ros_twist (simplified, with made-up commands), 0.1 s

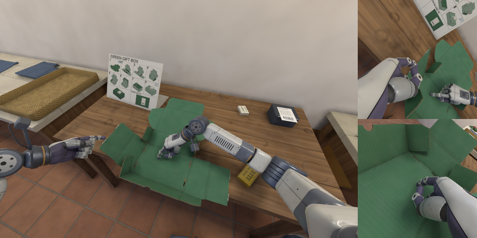R 477 -21 6, -13 7 -99, 18 98 5, 0, tips 33 78 94, 29 110 121, 6 40 64, -10 37 59, -22 38 55. L 453 246 174, 3 -95 -31, -82 -20 54, 0, tips 32 -78 94, 28 -109 122, 6 -41 64, -10 -37 59, -22 -37 55. Base. Head -7 45. Camera 128 -10 603, 71 -9 -70, -12 -99 0

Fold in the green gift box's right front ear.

right_twist: {linear: {x: -0.009, y: 0.021, z: 0.070}, angular: {x: 0.00, y: 0.00, z: 0.00}}
right_gripper: {position: 0.000}
right_thumb: {thumb_x: 0.000, thumb_y: 0.000, thumb_z: 0.000}
right_index: {index_x: 0.000, index_y: 0.000, index_z: 0.000}
right_middle: {middle_x: 0.000, middle_y: 0.000, middle_z: 0.000}
right_ring: {ring_x: 0.000, ring_y: 0.000, ring_z: 0.000}
right_little: {little_x: 0.000, little_y: 0.000, little_z: 0.000}
left_twist: {linear: {x: 0.006, y: -0.154, z: 0.096}, angular: {x: 0.45, y: -0.01, z: -0.09}}
left_gripper: {position: 0.000}
left_thumb: {thumb_x: 0.000, thumb_y: 0.000, thumb_z: 0.000}
left_index: {index_x: 0.000, index_y: 0.000, index_z: 0.000}
left_middle: {middle_x: 0.000, middle_y: 0.000, middle_z: 0.000}
left_ring: {ring_x: 0.000, ring_y: 0.000, ring_z: 0.000}
left_little: {little_x: 0.000, little_y: 0.000, little_z: 0.000}
cmd_vel: {linear: {x: 0.000, y: 0.000}, angular: {z: 0.00}}
head: {pan: 0.00, tilt: 0.00}
